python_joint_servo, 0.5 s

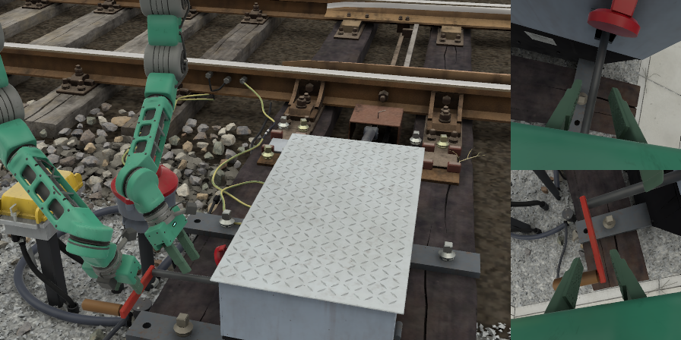R joints -2 -13 15 63 56 -96 -97, 280 -118 358, -22 44 -87, 87 49 3, 47. L joints -51 -11 8 68 -13 -76 117, 315 40 361, 45 25 -86, 49 -87 1, 47. Torso joints 96. Base. Camera 1357 -738 1305, -64 61 -47, 69 72 -1
right.servo_j([-0.037, -0.223, 0.255, 1.108, 0.972, -1.667, -1.696])
right.gripper.move(0.047)
left.servo_j([-0.892, -0.190, 0.148, 1.193, -0.226, -1.324, 2.041])
left.gripper.move(0.047)
torso.move(0.096)
base.move(0.000, 0.000, 0.000)

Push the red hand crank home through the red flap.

right.servo_j([0.056, -0.395, 0.417, 1.325, 1.089, -1.982, -1.537])
left.servo_j([-1.020, -0.370, 0.281, 1.450, -0.065, -1.636, 2.149])
